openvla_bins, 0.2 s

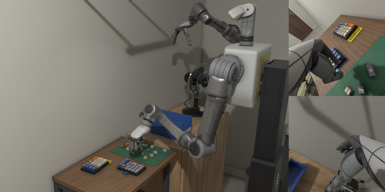R 235 -340 1982, -1 95 30, -80 -19 57, 104, tips 9 -10 133, 25 112 135, 7 113 135, -11 113 131. L -44 297 1676, 2 95 32, 75 -23 62, 11, tips 15 -31 134, 16 -70 135, 7 -47 80, -11 -43 71. Base. Camera 1647, 1 -95 -30

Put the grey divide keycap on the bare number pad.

128 128 128 128 128 128 255 128 128 128 128 128 128 128 128 128 128 128 128 147 126 159 125 159 141 28 128 128 128 128 128 128 128 128 128 128 128 128 128 128 128
